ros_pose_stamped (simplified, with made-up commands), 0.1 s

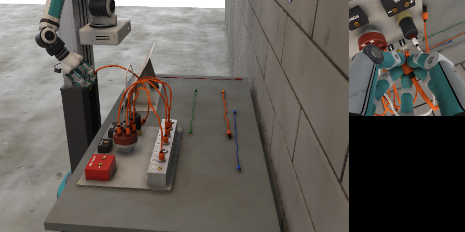R 126 -495 261, 60 15 -78, 75 24 62, 17, tips 0 -17 144, 12 -2 146, 10 12 145, -9 13 145, -12 -2 146. Base. Camera 636 -2005 832, -9 90 -42, 100 10 0
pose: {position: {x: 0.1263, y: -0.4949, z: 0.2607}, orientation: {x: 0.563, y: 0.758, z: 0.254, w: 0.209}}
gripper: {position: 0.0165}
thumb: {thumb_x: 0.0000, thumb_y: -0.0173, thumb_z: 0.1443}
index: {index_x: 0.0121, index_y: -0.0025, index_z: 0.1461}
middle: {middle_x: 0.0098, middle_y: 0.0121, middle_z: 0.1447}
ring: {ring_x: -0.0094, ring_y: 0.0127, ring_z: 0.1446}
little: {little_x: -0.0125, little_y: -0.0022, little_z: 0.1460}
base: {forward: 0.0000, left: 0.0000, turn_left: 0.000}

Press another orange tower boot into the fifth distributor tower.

pose: {position: {x: 0.1272, y: -0.4950, z: 0.2610}, orientation: {x: 0.563, y: 0.758, z: 0.254, w: 0.209}}
gripper: {position: 0.0014}
thumb: {thumb_x: 0.0000, thumb_y: -0.0138, thumb_z: 0.1428}
index: {index_x: -0.0119, index_y: 0.0072, index_z: 0.1271}
middle: {middle_x: -0.0100, middle_y: -0.0010, middle_z: 0.1306}
ring: {ring_x: 0.0104, ring_y: -0.0006, ring_z: 0.1295}
little: {little_x: 0.0101, little_y: 0.0095, little_z: 0.1281}
base: {forward: 0.0000, left: 0.0002, turn_left: 0.000}
